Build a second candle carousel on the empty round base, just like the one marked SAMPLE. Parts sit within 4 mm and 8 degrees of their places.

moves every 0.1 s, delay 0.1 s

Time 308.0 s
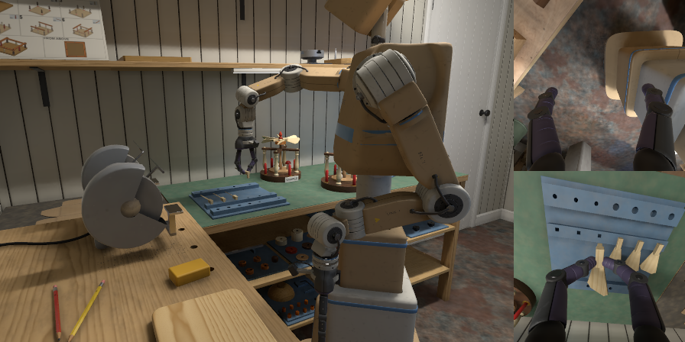C514 R490581597498600501420499441005t500488645i500510646e540487607 L539640432500600500524500597126t500575646i500426647e602562430

R507443489501478500500
R509446487501481500500
R511450485500484500500e511466495
R510459486500490500500e510469493
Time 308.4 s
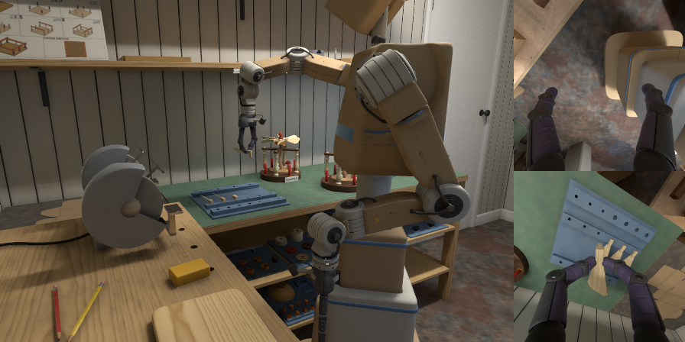C514 R492559593497600502440499420005t500488645i500510646e545472607 L539640432500600500524500597126t500575646i500426647e602562429

R509471488e506478492
R506485492
R503494497
hold
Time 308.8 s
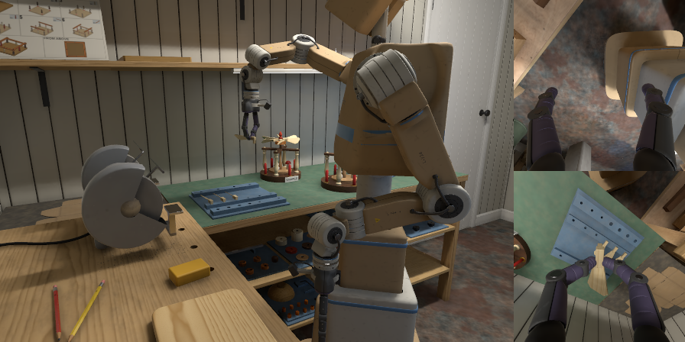C514 R495549589496600502445499417005t500488645i500510646e547466605 L539640432500600500524500597126t500575646i500426647e602562429

hold
hold
B498495494
B495487482
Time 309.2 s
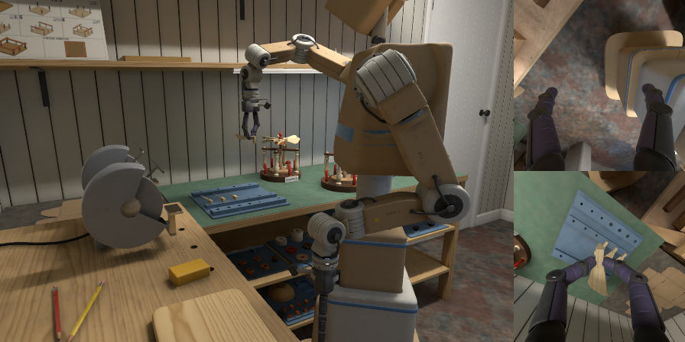C514 R495549589497600501445499417005t500488645i500510646e548466606 L539640432500600500524500597126t500575646i500426647e602562430

B491477470
B487468458
B483459447
B480454439
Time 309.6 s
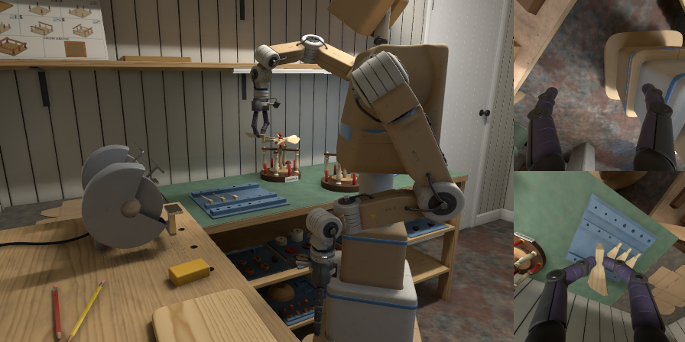C514 R511549607497600502437500423005t500488645i500510646e569466621 L540640446500600500533500594126t500575646i500426647e603562439

B478449432
B476447429
B476445428
B477447430
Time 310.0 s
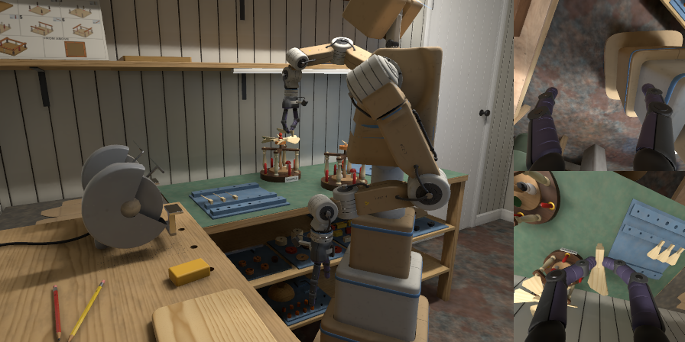C514 R549549637497600502423499436005t500488645i500510646e609466640 L546640474500600500551500586126t500575646i500426647e606562456

B479451435
B481456442
B484464452
B488473464
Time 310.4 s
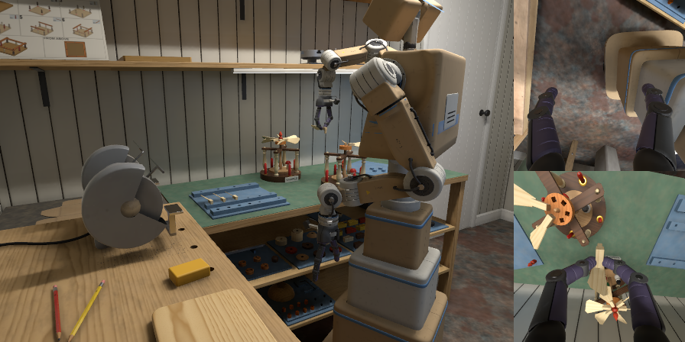C514 R588549658497600502413499451005t500488645i500510646e644466649 L556640499500600499565500576126t500575646i500426647e611562468

B492481476
hold
hold
hold
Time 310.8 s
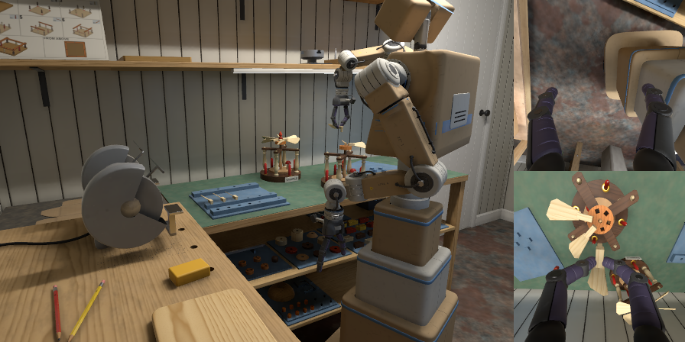C514 R601549663498600503410499456005t500488645i500510646e654466650 L561640506500600500569500572126t500575646i500426647e613562472

hold
hold
hold
hold
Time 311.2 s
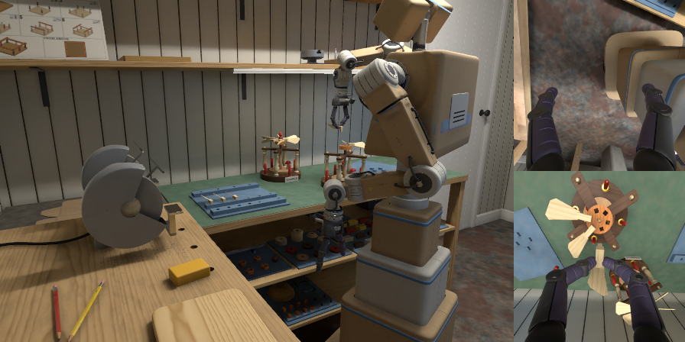C514 R601549663498600503410499456005t500488645i500510646e654466651 L560640505500600500569500572126t500575646i500426647e613562471

hold
R500504496500499500500
R500510494500497500500
R500514493501489500500
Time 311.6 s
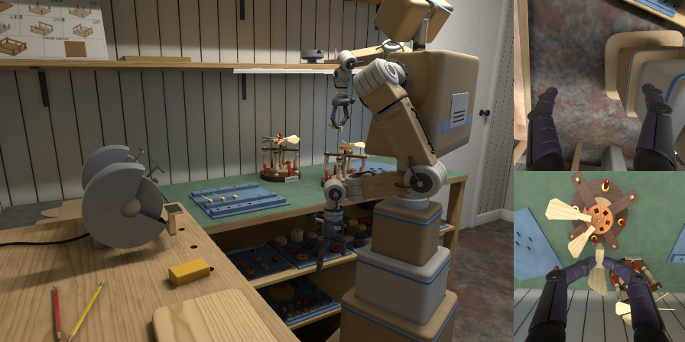C514 R601551662498600503411499455005t500488645i500510646e654467651 L560640505500600500569500572126t500575646i500426647e613562471

R500515492501481501500
R501515491501478501500
R501515492501478501500
R500514492501485501500
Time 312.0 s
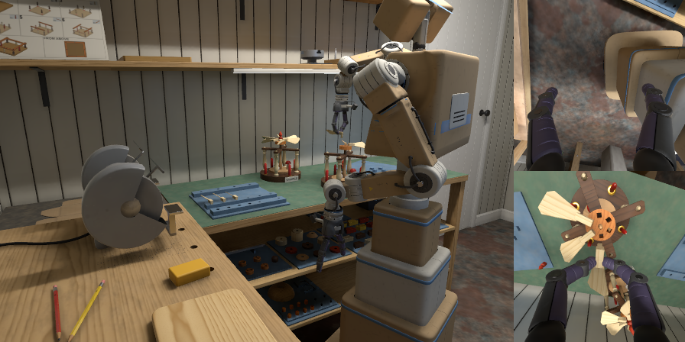C514 R601557660497600503425500434005t500488645i500510646e654470653 L560640505500600500569500572126t500575646i500426647e613562471

R500512493500493501500
R500507495
hold
hold
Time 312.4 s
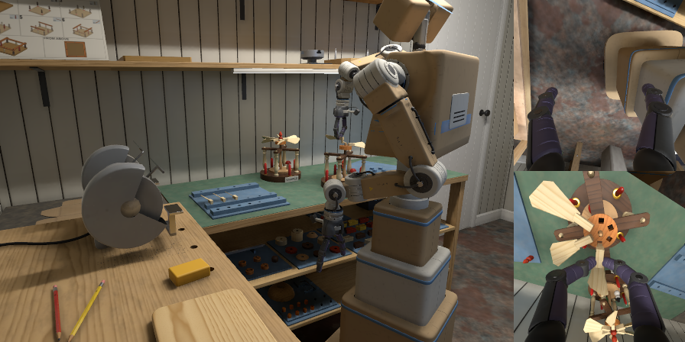C514 R600562658495600503432499427005t500488645i500510646e654472653 L560640505500600500569500572126t500575646i500426647e613562471

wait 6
R501499500
R502499500
hold
hold
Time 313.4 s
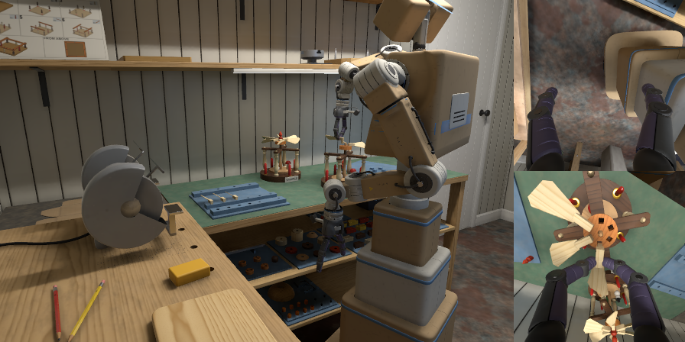C514 R601562658495600503432499427005t500488645i500510646e654472654 L560640505500600500569500572126t500575646i500426647e613562471

hold
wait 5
R499501499t500521490i500469482
R499504499
R499505499t500520490i500470483
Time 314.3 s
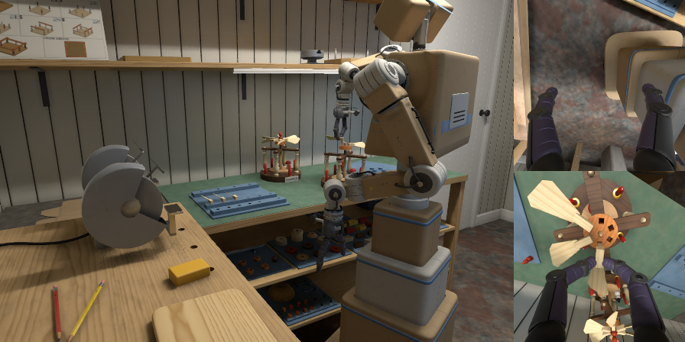C514 R600563658495600503432499427005t500488645i500511646e654472654 L560640505500600500569500572126t500575646i500426647e613562471

R500503499
R501502499i500471483
R501502499t500519490
R501502499
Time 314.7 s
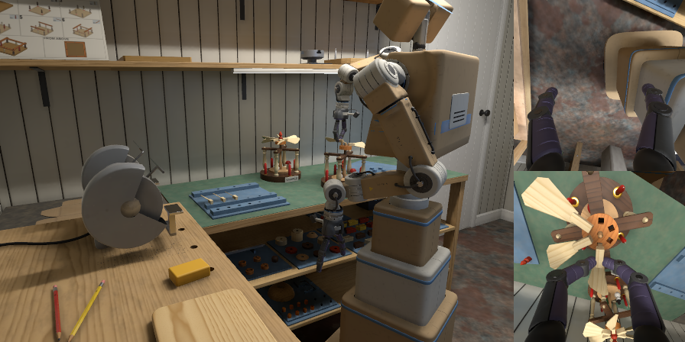C514 R600565658495600503432499427005t500488645i500511646e654474654 L560640505500600500569500572126t500575646i500426647e613562471

R500502499
hold
hold
hold
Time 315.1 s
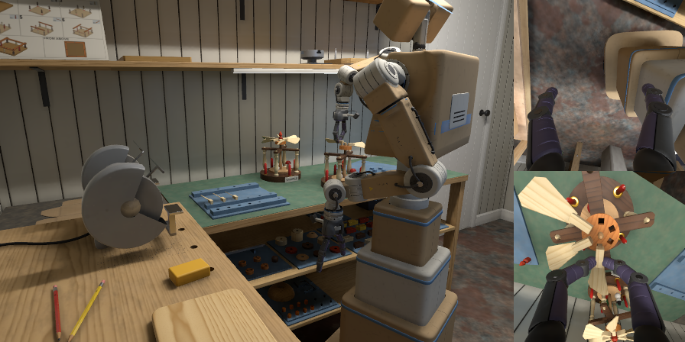C514 R600566658495600503432499427005t500488645i500511646e653474654 L560640505500600500569500572126t500575646i500426647e613562471

hold
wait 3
R501504499500502500500
R501507499500503500500
R501506499
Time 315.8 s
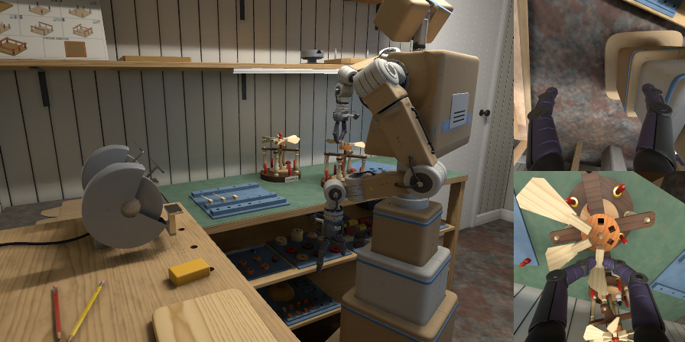C514 R600568658496600503430499428005t500488645i500511646e653475654 L560640505500600500569500572126t500575646i500426647e613562471

hold
hold
hold
Rt500510496i500485493
Rt500501500i500499500
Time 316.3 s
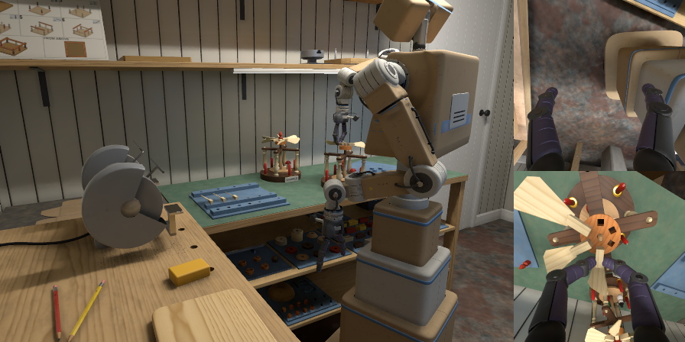C514 R600568658495600503430499429005t500488645i500511646e653476655 L560640505500600500569500572126t500575646i500426647e613562471

Rt500498500i500502500
Rt500496500i500504500
Rt500494500i500506500
Rt500493500i500507500
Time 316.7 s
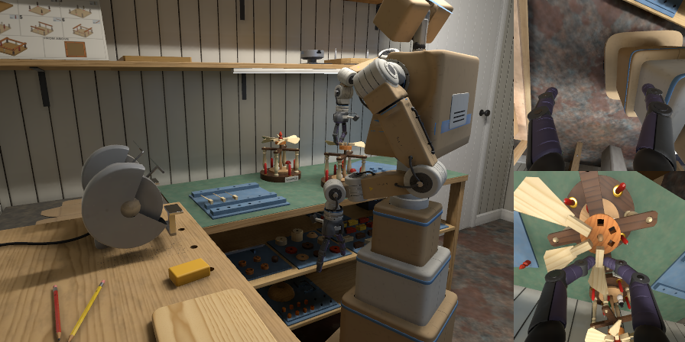C514 R600568658495600503430499429012t500485645i500514646e653476655 L560640505500600500569500572126t500575646i500426647e613562471

Rt500496500i500505500
Ri500502500
R501495500500501500500
R501490501500502500500
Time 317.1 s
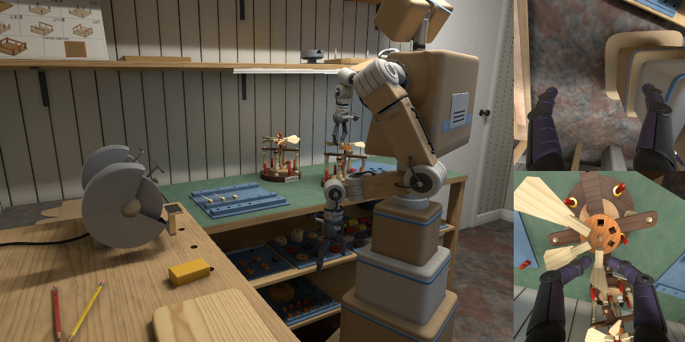C514 R600568658496600503430499429023t500480645i500519646e653476655 L560640505500600500569500572126t500575646i500426647e613562471

R501485504500507500500t500500501
R500481507500514499500e498490495
R500481509500516499500e497490495
R499483511500512499500
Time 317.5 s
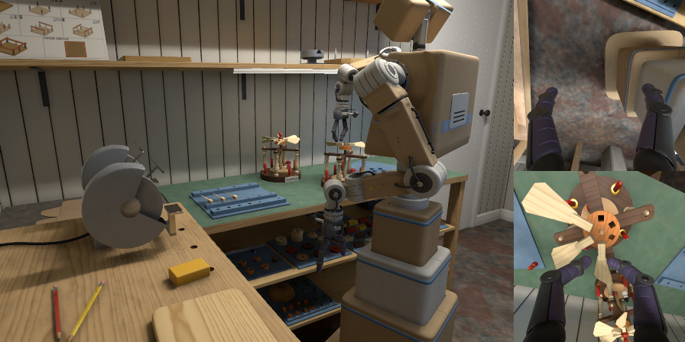C514 R600562660497600503421499439023t500480646i500519646e653472653 L560640505500600500569500572126t500575646i500426647e613562471

R500487510500507500500
hold
R501497501500501500500
hold
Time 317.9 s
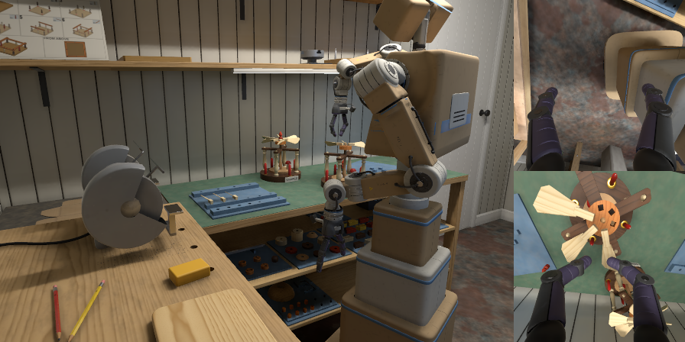C514 R600559664497600503416499446023t500480646i500519646e653471653 L560640506500600500569500572126t500575646i500426647e613562472

hold
B501502503
B504510511
B508521523
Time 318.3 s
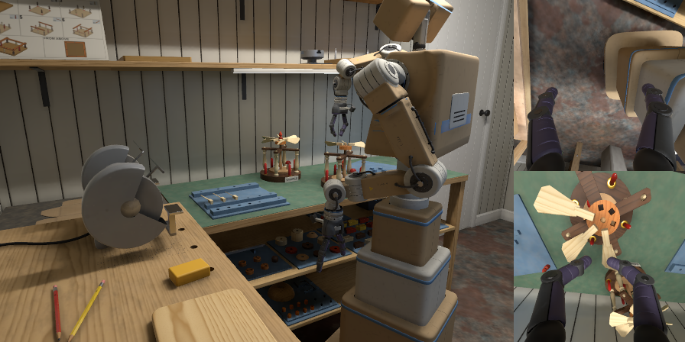C514 R599558664497600503416499446023t500480646i500519646e650471652 L560640505500600500569500573126t500575646i500426647e613562471

B513533536
B517543548
B519551557
B521558564
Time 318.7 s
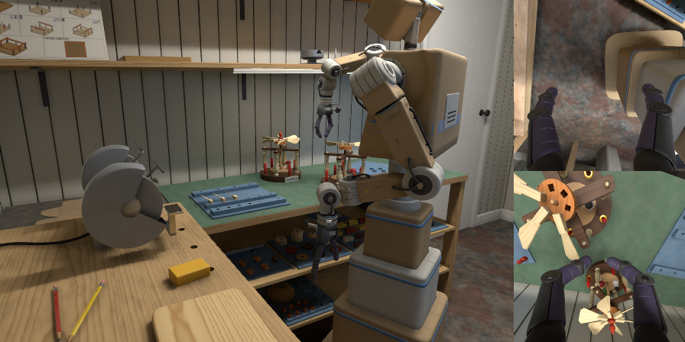C514 R571559652497600503423499437023t500480646i500519646e619471645 L550640490500600500560500580126t500575646i500426647e605562461

B523563569
R501498498 B523565572
B522564570
B522562567
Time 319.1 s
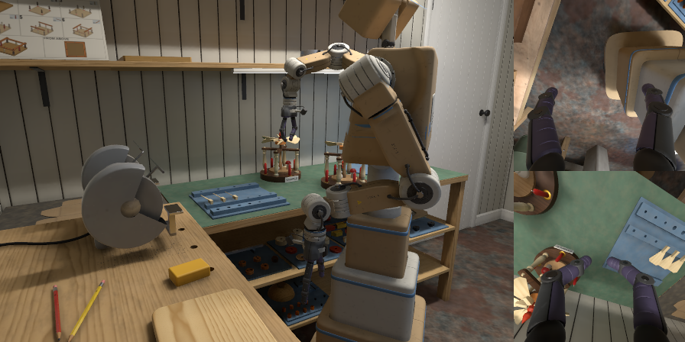C514 R525559624497600502437499423023t500480646i500519646e573471627 L536640461500600500543500590126t500575646i500426647e597562443

B520555561
B518548554
B515539544
B512530533
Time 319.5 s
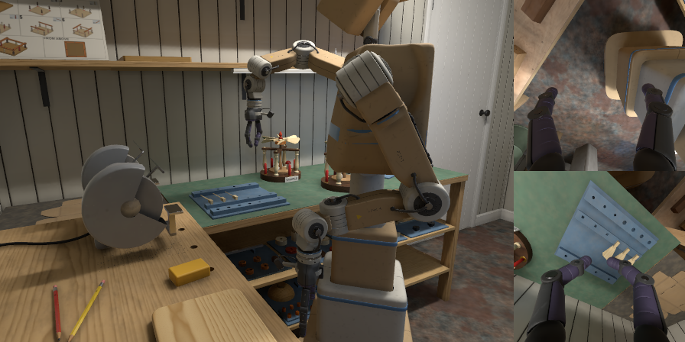C514 R491558593496600502451500413023t500480646i500519646e541471607 L530640435500600500528500596126t500575646i500426647e593562428

B507517519
hold
hold
hold
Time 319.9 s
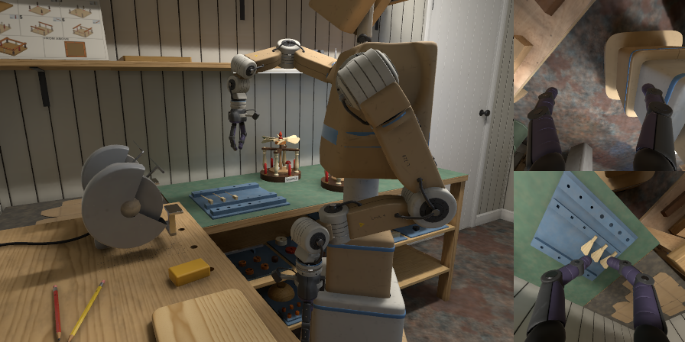C514 R483558584496600501455500411023t500480646i500519646e534471602 L529640427500600500523500597126t500575646i500426647e592562425

hold
hold
hold
hold
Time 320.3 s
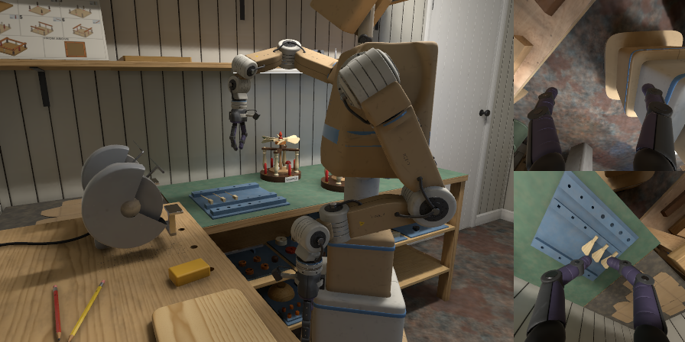C514 R483559584496600501455499411023t500480646i500519646e534471601 L529640427500600500523500597126t500575646i500426647e592562425

R501506501
R499515503500501500500
R497527505500506500500
R496535506500513500500
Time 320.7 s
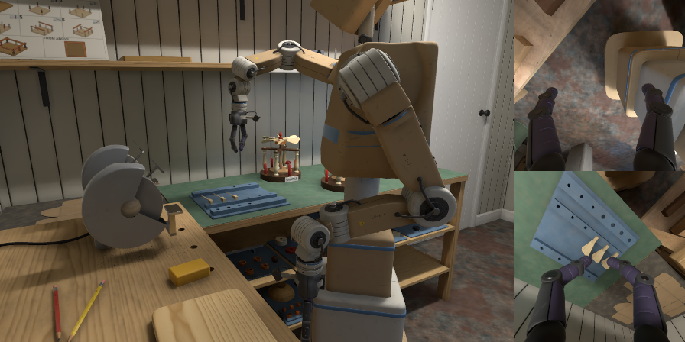C514 R482563585496600501454499411023t500480646i500519646e533475602 L529640427500600500523500597126t500575646i500426647e592562425

R496543508500521499500
R495546508499526499500
R495548509499529499500
R495548509499528499500
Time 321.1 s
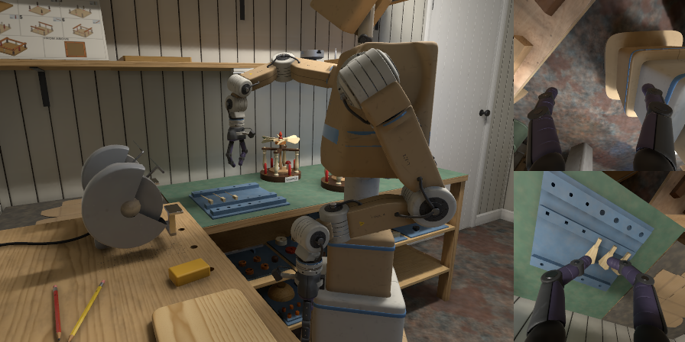C514 R480581589499600501429500430023t500480646i500519646e528489601 L529640427500600500523500597126t500575646i500426647e592562425

R495544508499523500500
R496539507500517500500
R497530505500509501500
R498519503500503501500
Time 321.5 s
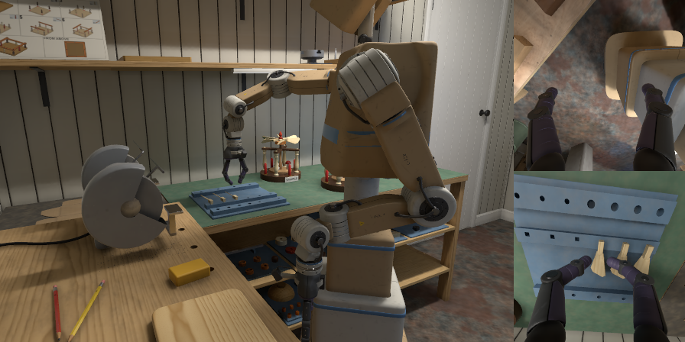C514 R478599592501600500411501454023t500480646i500519646e525503597 L529640427500600500523500597126t500575646i500426647e592562425

R499509501
hold
hold
hold
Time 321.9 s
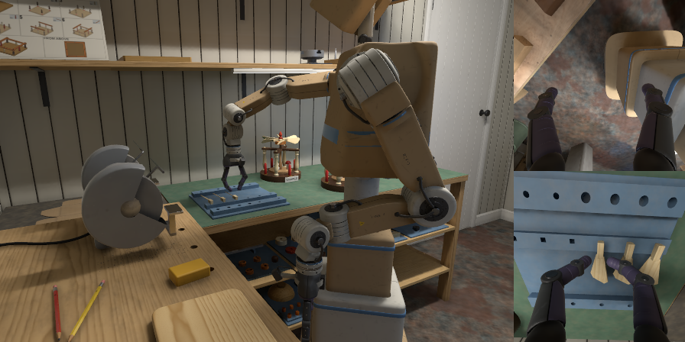C514 R477603593500600500411500455023t500480646i500519646e524505596 L529640427500600500523500597126t500575646i500426647e592562425

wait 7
R501498498
hold
hold
hold
R501507499
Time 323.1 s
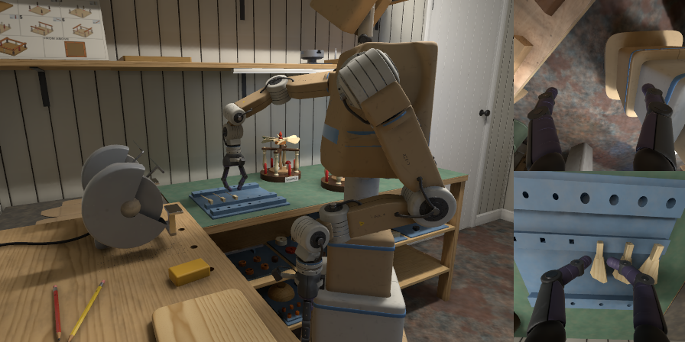C514 R477603592500600500411500455023t500480646i500519646e524505596 L529640427500600500523500597126t500575646i500426647e592562425

R500515499500501500500
R500518499
R500516499
R501509500
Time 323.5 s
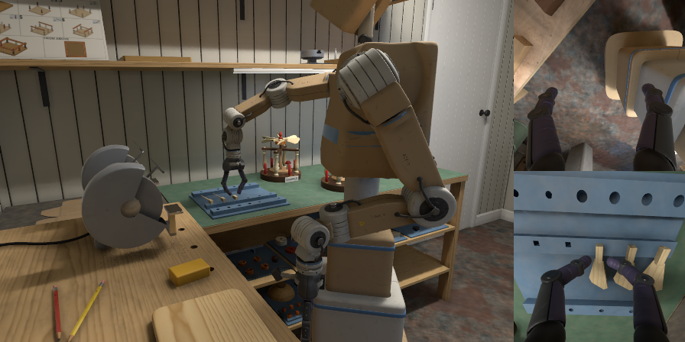C514 R477609592500600500410500456023t500480646i500519646e523510593 L529640427500600500523500597126t500575646i500426647e592562425

R502503500
hold
hold
hold
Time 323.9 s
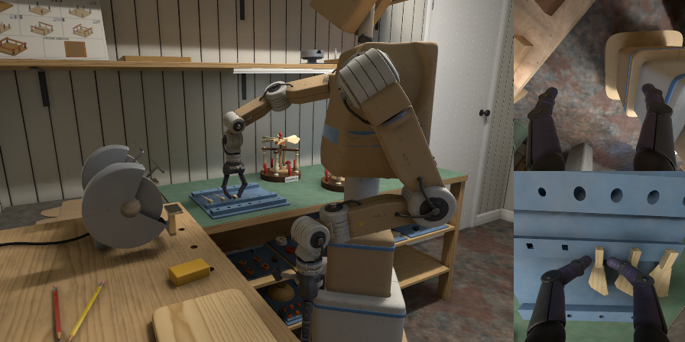C514 R477611592500600500410500456022t500480646i500519646e523511593 L529640427500600500523500597126t500575646i500426647e592562425

Rt500506500i500496501
hold
R501499500i500496500
Rt500506500i500494500
Rt500506500i500494500
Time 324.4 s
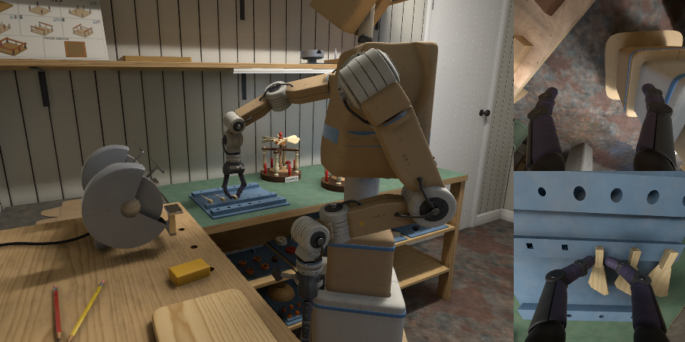C514 R477611592500600500410500456012t500486646i500515647e524511593 L529640427500600500523500597126t500575646i500426647e592562425

Ri500495500
R501498499t500505498i500493497
R501495499t500512493i500481490
R501490499t500520489i500471483
